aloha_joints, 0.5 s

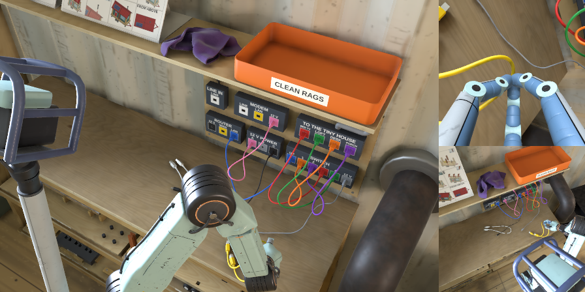R joints 48 22 138 -77 -51 86, 384 -186 100, 74 23 -64, 52 -79 32, 0, tips 0 -6 147, 6 3 147, -4 6 147. Torso joints 283. Base. Camera -349 -456 1298, 61 37 -70, 52 -85 0
[0.831, 0.389, 2.409, -1.341, -0.885, 1.497, 0.00, 0.000, -0.006, 0.147, 0.006, 0.003, 0.147, -0.004, 0.006, 0.147, 0.283, 0.000, 0.000, 0.000]

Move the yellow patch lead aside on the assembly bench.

[0.939, 0.661, 2.242, -1.366, -0.937, 1.376, 0.00, 0.000, 0.002, 0.143, -0.007, -0.003, 0.140, 0.006, -0.003, 0.140, 0.283, 0.000, 0.000, 0.000]
